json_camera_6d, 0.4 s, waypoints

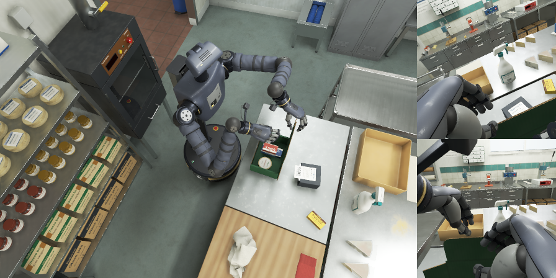R 324 -46 1244, 70 -5 72, 67 42 -61, 29, tips 15 25 124, 21 69 125, 4 69 125, -12 70 122, -28 72 109. L 426 -53 1236, 16 73 66, -88 -20 43, 19, tips 16 -32 123, 21 -65 125, 4 -67 125, -12 -68 122, -28 -69 109. Base. Camera 1483, -11 -44 -89
{"right": {"position": [0.324, -0.046, 1.244], "rotation": [0.270, -0.904, -0.331, 0.666, 0.424, -0.614], "gripper": 0.029, "thumb": [0.015, 0.025, 0.124], "index": [0.021, 0.069, 0.125], "middle": [0.004, 0.069, 0.125], "ring": [-0.012, 0.070, 0.122], "little": [-0.028, 0.072, 0.109]}, "left": {"position": [0.426, -0.053, 1.236], "rotation": [-0.450, 0.651, -0.611, -0.878, -0.201, 0.433], "gripper": 0.019, "thumb": [0.016, -0.032, 0.123], "index": [0.021, -0.065, 0.125], "middle": [0.004, -0.067, 0.125], "ring": [-0.012, -0.068, 0.122], "little": [-0.028, -0.069, 0.109]}, "base": [0.000, 0.000, 0.000]}

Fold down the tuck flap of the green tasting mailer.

{"right": {"position": [0.298, 0.047, 1.163], "rotation": [0.327, -0.765, -0.555, 0.625, 0.616, -0.479], "gripper": 0.031, "thumb": [0.015, 0.024, 0.125], "index": [0.021, 0.070, 0.126], "middle": [0.004, 0.069, 0.125], "ring": [-0.012, 0.070, 0.122], "little": [-0.028, 0.073, 0.109]}, "left": {"position": [0.419, -0.043, 1.228], "rotation": [-0.452, 0.653, -0.608, -0.877, -0.202, 0.436], "gripper": 0.024, "thumb": [0.015, -0.027, 0.125], "index": [0.021, -0.066, 0.125], "middle": [0.004, -0.067, 0.125], "ring": [-0.012, -0.068, 0.122], "little": [-0.028, -0.069, 0.109]}, "base": [0.000, 0.000, 0.000]}
